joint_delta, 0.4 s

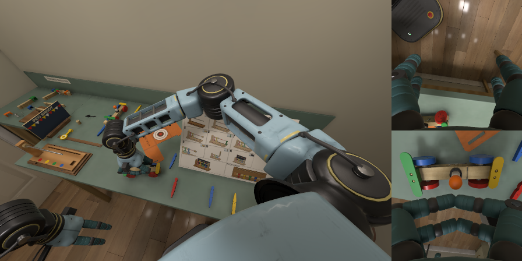R joints 88 9 -107 82 -86 71 14, 440 29 77, -6 4 -100, -52 -85 0, 0, tips 19 -7 105, 19 5 103, -19 6 104, -19 -6 103. L joints 82 71 -106 134 -109 75 120, 331 234 76, 0 0 -100, 58 82 0, 105, tips 19 63 131, 19 -59 133, -19 -63 131, -19 64 131. Torso joints 742. Base. Head -32 50. Camera 119 -39 618, 54 -34 -77, -53 -85 0

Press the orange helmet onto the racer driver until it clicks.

R493500498480499497481500t500504496i500495495m500492493r500508494 Li500500499m500500500r500501500 B500500500
